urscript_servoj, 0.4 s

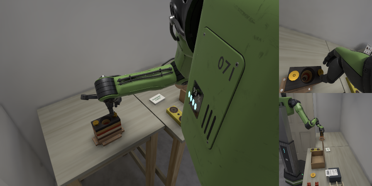R joints -20 39 117 -106 107, 292 -429 157, 0 -2 -100, -10 -99 2, 36, tips 15 21 124, 23 72 125, 6 73 125, -10 40 66. Torso joints 928. Base. Camera 210 135 686, -5 -78 -62, -100 8 -2
servoj([-0.3404, 0.6826, 2.0448, -1.8415, 1.8661])
rq_move(159)
set_thumb([0.015, 0.021, 0.124])
set_index([0.023, 0.072, 0.125])
set_middle([0.006, 0.073, 0.125])
set_ring([-0.010, 0.040, 0.066])
set_torso([0.928])
set_base([0.000, 0.000, 0.0000])

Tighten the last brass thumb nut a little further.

servoj([-0.4552, 0.7486, 2.0917, -1.6406, 1.7464])
rq_move(158)
set_thumb([0.014, 0.021, 0.124])
set_middle([0.006, 0.074, 0.126])
set_ring([-0.010, 0.040, 0.065])
set_base([0.000, 0.000, 0.0001])
